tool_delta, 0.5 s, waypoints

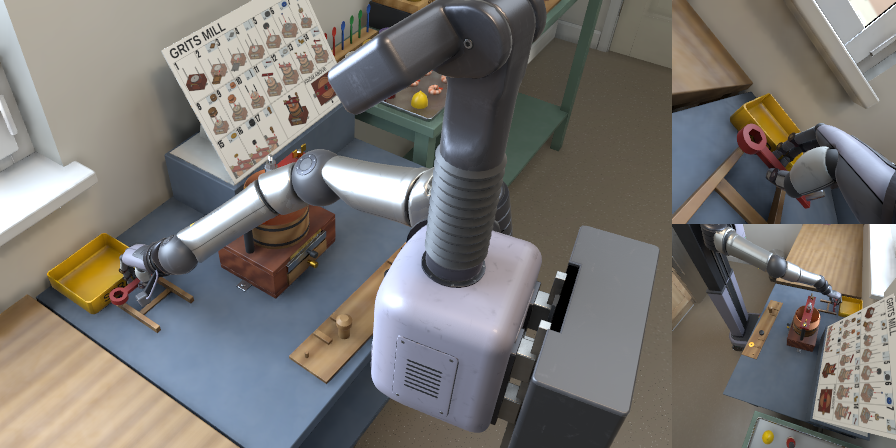R -396 986 883, -20 97 14, -79 -25 57, 9, tips 12 28 104, 21 49 105, 5 49 105, -9 36 47. Base. Camera 1795, 0 69 73, 100 1 0

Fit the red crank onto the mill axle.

R381479356502499502491t503523490i497490496m499489494r500500500
